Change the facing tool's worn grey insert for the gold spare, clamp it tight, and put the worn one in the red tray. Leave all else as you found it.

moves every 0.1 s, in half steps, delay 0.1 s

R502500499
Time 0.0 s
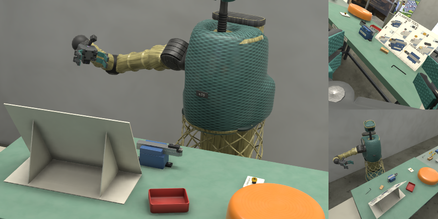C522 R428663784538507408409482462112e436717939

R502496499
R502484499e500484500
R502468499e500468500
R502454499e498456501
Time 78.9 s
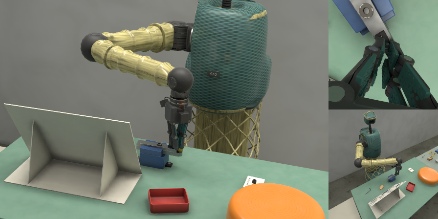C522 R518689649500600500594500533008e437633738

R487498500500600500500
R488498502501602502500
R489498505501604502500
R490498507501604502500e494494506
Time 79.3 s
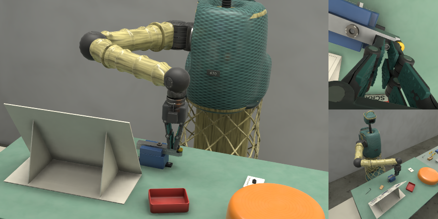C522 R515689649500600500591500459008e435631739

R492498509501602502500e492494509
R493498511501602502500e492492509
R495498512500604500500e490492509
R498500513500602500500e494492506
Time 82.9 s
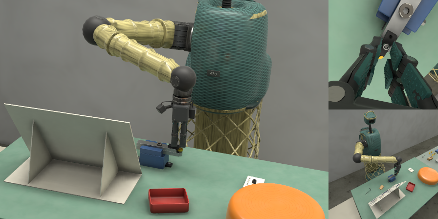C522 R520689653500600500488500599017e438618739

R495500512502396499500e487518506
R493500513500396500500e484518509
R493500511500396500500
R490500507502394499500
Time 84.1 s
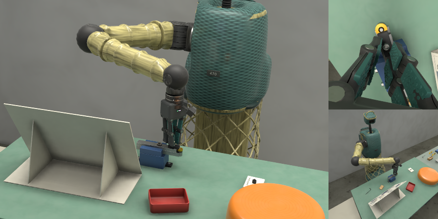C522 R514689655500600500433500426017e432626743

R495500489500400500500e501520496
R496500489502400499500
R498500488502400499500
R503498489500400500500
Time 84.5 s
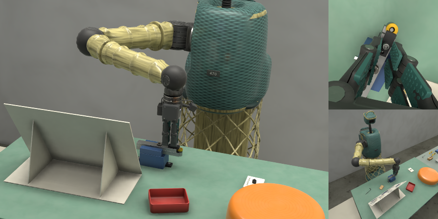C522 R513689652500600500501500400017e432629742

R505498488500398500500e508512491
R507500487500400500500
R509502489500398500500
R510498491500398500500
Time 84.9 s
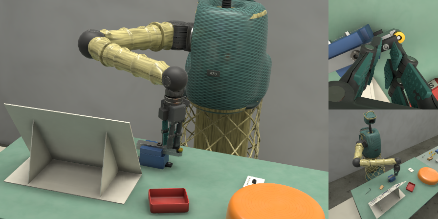C522 R514689650500600500569500427017e434631740

R511498495500396500500e510508491
R513500496500396500500e510510491
R514500498502394499500e510508491
R515500500502398499500e506508494
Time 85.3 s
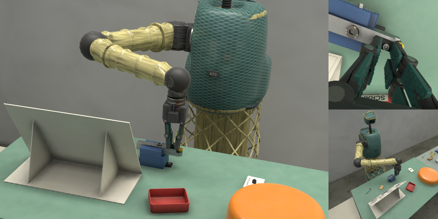C522 R516689649500600500600500497017e436632738

R513502502500404500500e505512494
R509504503500428500500e503506497
R505500503500456500483
R503498501500480500500
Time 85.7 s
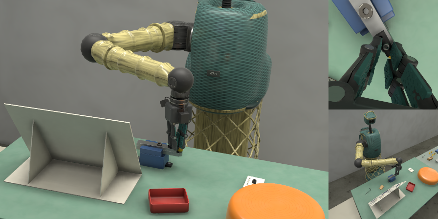C522 R518689649500600500587500549015e437634737

hold
hold
R502498499500500500500
hold
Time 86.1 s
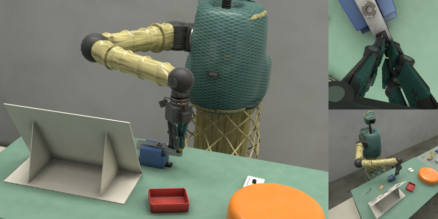C522 R518689649500600500586500551009e437634737

hold
R495498497500544500500
R491498497498586501500
R489498497498604501500e495498504
R487500500500604500500
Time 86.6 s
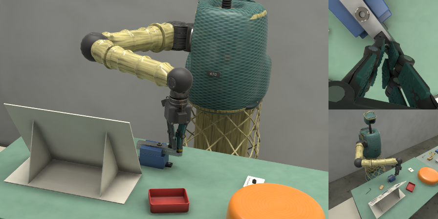C522 R517689649500600500599500513009e436633738

R489500504500606500500
R489498505499606503500
R490498507501604502500e494494506
R493500511500602500500e490496509
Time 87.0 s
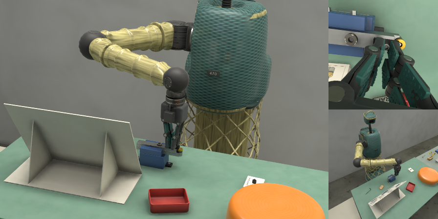C522 R514689650500600500579500439009e434631740

R495500512500602500500e490496509
R495500512500602500500e494494506
R500500513500600500500e494494506
R502500512500598500500
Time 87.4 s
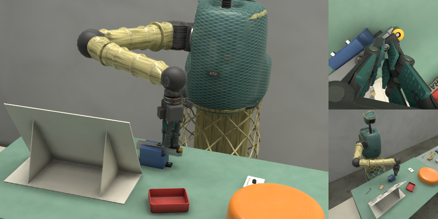C522 R513689652500600499516499401009e432630742

R504500513500600500500
R506500513500600500500
R508500512500602500500e499494503
R509500510502602499500e502496499
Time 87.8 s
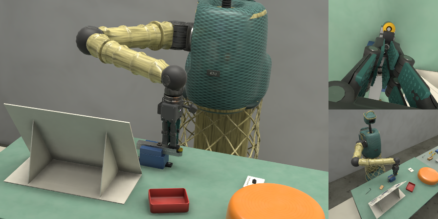C522 R513689655500600499445499417009e431627743

R511500507502600499500e504490499
R513500507500600500500e504488499
R514500504498600501500e505492496
R515500500500600500500
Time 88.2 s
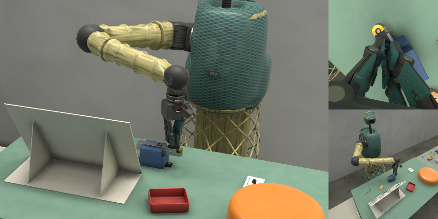C522 R516689656500600500403500477009e432625742

R514500498500600500500
R513500496500602500500
R513500494498602501500e509488495
R512500492498604501500e510494493
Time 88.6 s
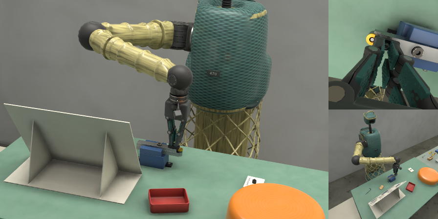C522 R518689656500600500413500550009e435622741

R509500489498604501500
R507498487500604500500
R505498488498604501500
R502498487498604501500e509488495
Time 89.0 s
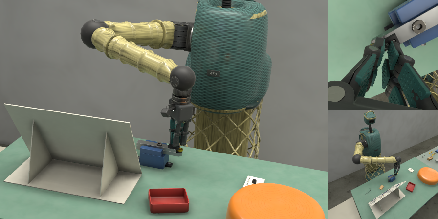C522 R520690654500600501473499596009e438619739

R500498487498602501500e509490495
R496498489498598501500e508486498
R497498490498572501500e506488498
R498498494499542503510e504492499
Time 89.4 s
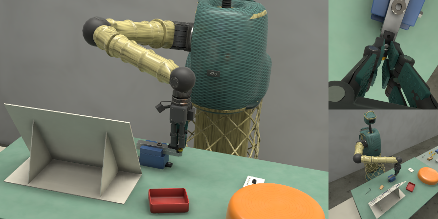C522 R520690651501600500544500590009e439617739

R499498498499520503508
hold
R501500502500500500500
R500500500
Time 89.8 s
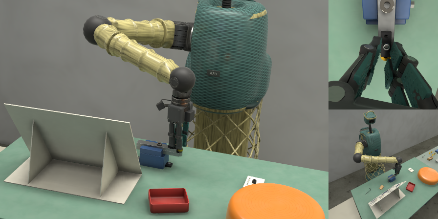C522 R520689650500600500555500583017e439616739

hold
hold
hold
R504498505500456500500
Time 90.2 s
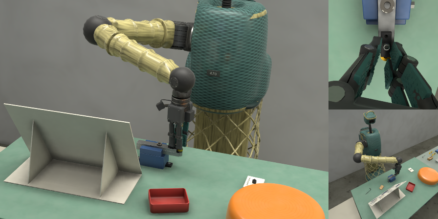C522 R520689650500600500555500583017e439616739

R505498511500414500500
R505498515500396500500
R500498515502396499500e487520506
R498500513502396499500e487520506
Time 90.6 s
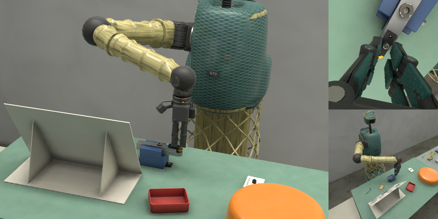C522 R520689653500600500488500599017e438619739

R495502512502396499500e487518506
R493500513500396500500e486514509
R493500511500396500500e486516509
R490498507500396500500e486518509
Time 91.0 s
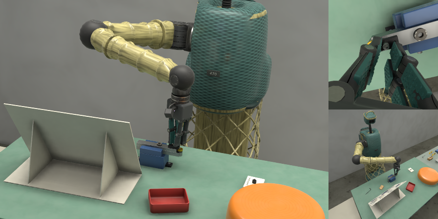C522 R519689656500600500422500563017e435622741

R489500504502396499500
R489502504502400499500
R488498502500400500500
R487498500500400500500
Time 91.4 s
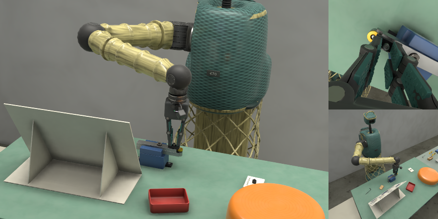C522 R516689656500600500400500491017e432624743

R489500497502400499500e494516502
R489500493502400499500e497518499
R491502490500400500500e499514498
R493500490500398500500e501510497
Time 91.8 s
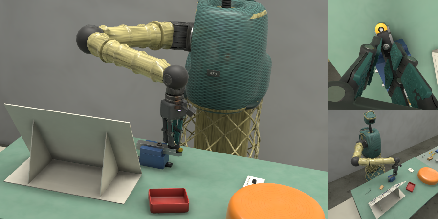C522 R514689655500600500433500426017e432627743

R495498491500400500500e501508497
R496498489500400500500e505508494
R500500487500400500500e505510494
R502500487500400500500e508510491
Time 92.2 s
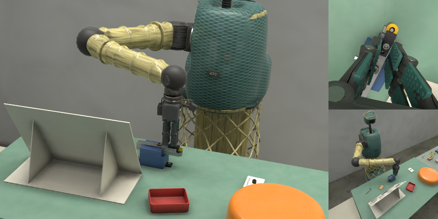C522 R513689653500600500501500400017e432629742

R504500486500400500500e508510491
R507500487500400500500e511510488
R510500491502398499500e510508491
R510500493500398500500e510506491
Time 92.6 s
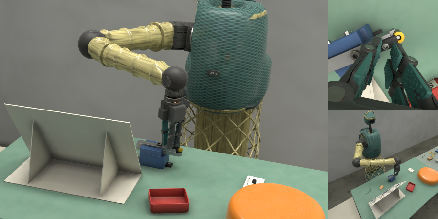C522 R514689650500600500569500427017e434631740

R510500493500396500500e510506491
R511498495500396500500e506508494
R514500498500394500500e510506491
R515502502500398500500e506506494
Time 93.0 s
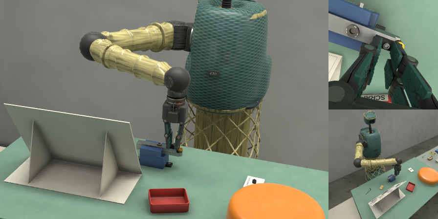C522 R516689649500600500600500497017e436633738

R514502504500404500500e506506494
R509502503500428500500e503504497
R505500503500458500483e503502497
R503498501500480500500
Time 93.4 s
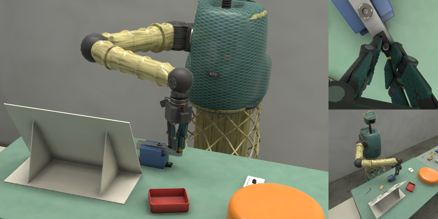C522 R518689649500600500588500548015e437634738

R502500499
hold
hold
hold
R497500497500544500500
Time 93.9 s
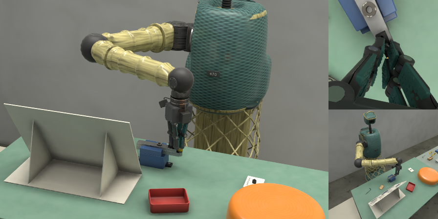C522 R518689649500600500586500551009e437634738

R491500497500588500500
R489500497500604500500e495500504
R487500500498606501500
R489500504498604501500
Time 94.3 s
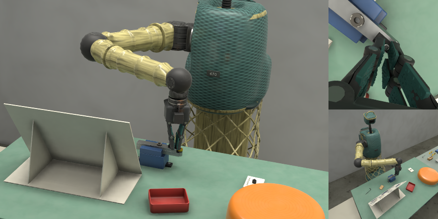C522 R516690649500600500600500493009e435633739

R489500505501604502500
R490500507501604502500e494494506
R492500509501604502500e490498509
R495500510500600500500e490498509
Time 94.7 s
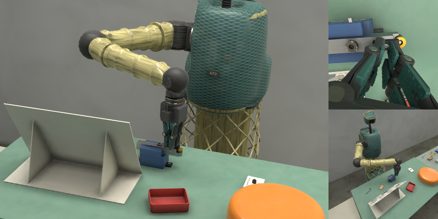C522 R514690650500600500566500425009e434631740

R495500512500600500500e492490509
R498500513500600500500e492488509
R502500512501600502500e495490506
R504500513501600502500e499490503
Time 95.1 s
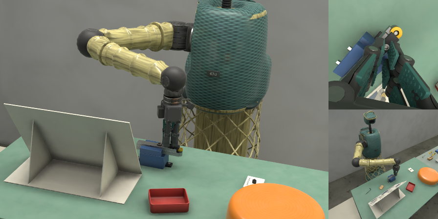C522 R513690653500600500497500400009e432629742

R506500513500600500500e499490503
R508500512500600500500e499492503
R509500510500600500500e499494503
R511500509500600500500e502492499
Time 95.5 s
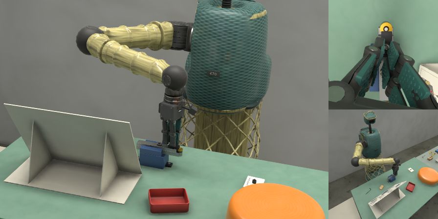C522 R514690655500600500430499428009e432627743

R513500507500600500500e504488499
R514500504500600500500e507488496
R515500502500600500500e507490496
R515500500500600500500e507490496
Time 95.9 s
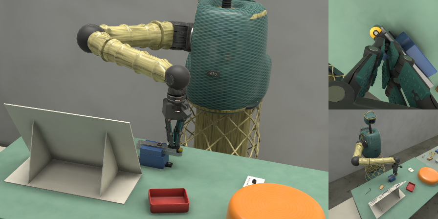C522 R516690656500600500400500495009e433625742

R514500498498600501500e507490496
R513500494498604501500
R512500492499604498500
R510500491499604498500
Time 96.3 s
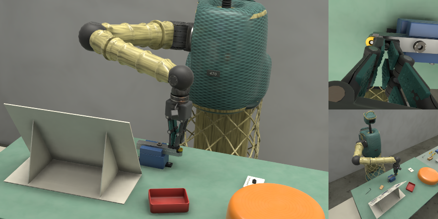C522 R519690655499600500424500565009e435622741

R507500489498604501500e512490492
R505500488498604501500e512490492
R502500487498606501500e511486495
R500500487498602501500e509488495
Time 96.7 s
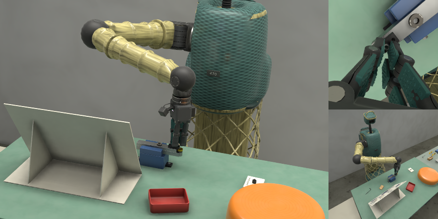C522 R520690653500600500492500600009e438619739

R498500488498596501500
R497500490500574500500
R498500494500542500510
R499500498498518501508
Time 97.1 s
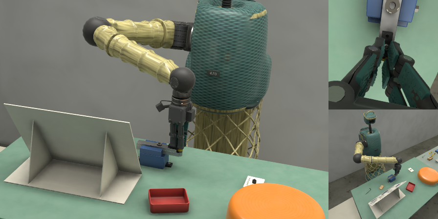C522 R520690651500600500551499586009e439617739

R500498500498506501500
hold
hold
hold
